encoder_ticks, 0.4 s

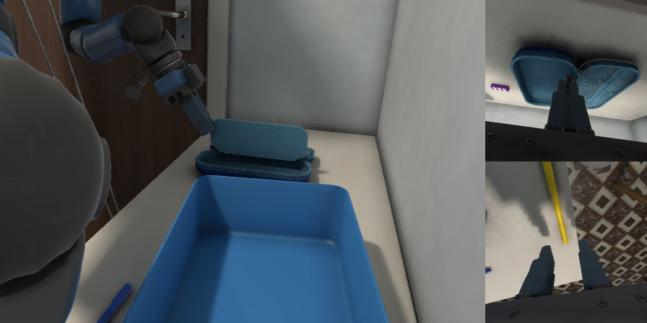R joints 52 31 64 -16 -100 134, 351 -655 48, -27 -8 -96, -12 -99 12, 34. L joints -45 -20 125 -21 -77 37, 370 40 76, 57 -6 -82, 13 99 1, 1. Torso joints 654. Base. Camera 506 -757 317, -7 93 -36, 99 9 4
2636,2397,2773,1870,908,3575,34,1540,1825,3465,1806,1169,2465,1,654,0,0,2048

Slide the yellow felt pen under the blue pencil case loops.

2644,2396,2713,1871,969,3584,19,1539,1824,3466,1805,1170,2466,0,654,0,0,2048
